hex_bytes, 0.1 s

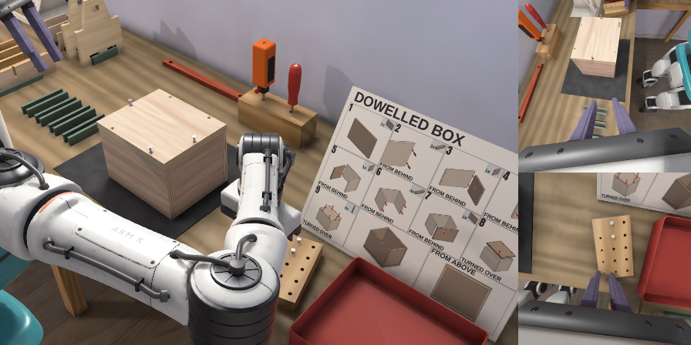R 10 752 620, 0 100 0, 78 0 -63, 20. L -441 581 1043, 40 90 -17, -41 1 -91, 37. Base. Camera 812, 1 65 76, 100 -1 0

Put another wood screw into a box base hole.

8027FF851800800800D75800800800800800800B67800800800
